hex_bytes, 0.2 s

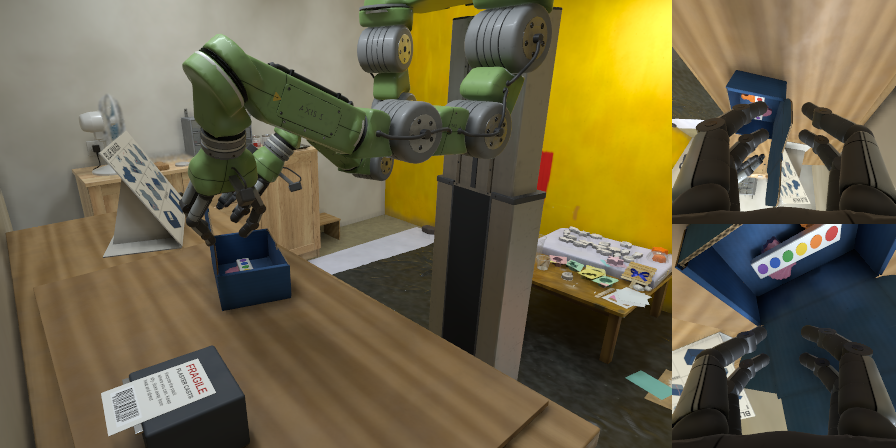R -229 279 885, -65 74 -17, 1 -22 -98, 37, tips 18 -26 147, 18 27 146, -18 26 146, -18 -26 146. L -185 235 648, -19 91 38, -85 4 -52, 38, tips 18 27 146, 18 -27 147, -18 -26 146, -18 26 146. Base. Camera 442, -1 34 94, 100 2 0

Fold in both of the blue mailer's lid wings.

71273F7817827414C9B408008008008008008008008008008008008006CC8487F98877BB99AB26800800800800800800800800800800800800800800800
